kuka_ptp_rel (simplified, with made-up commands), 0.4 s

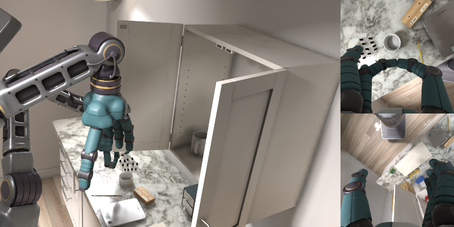R joints -48 21 4 61 -15 113 -43, 444 88 715, 0 0 -100, 0 100 0, 202, tips 0 -119 232, 37 116 235, 0 116 235, -37 116 235. L joints -28 -36 -87 114 127 -42 -124, 167 821 155, 23 17 -96, 12 -98 -14, 0, tips 0 13 208, 37 -123 233, 0 -10 210, -37 -123 233. Torso joints 159. Camera 822 -702 1311, -21 88 -43, 96 28 10

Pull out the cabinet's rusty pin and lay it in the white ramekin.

R: PTP_REL {A1 -0.02, A2 0.10, A3 0.01, A4 -0.10, A5 -0.01, A6 0.03, A7 0.01}
L: PTP_REL {A1 -7.25, A2 -0.84, A3 -5.64, A4 -3.10, A5 -2.08, A6 0.30, A7 1.89}
L: GRIP(0.3)
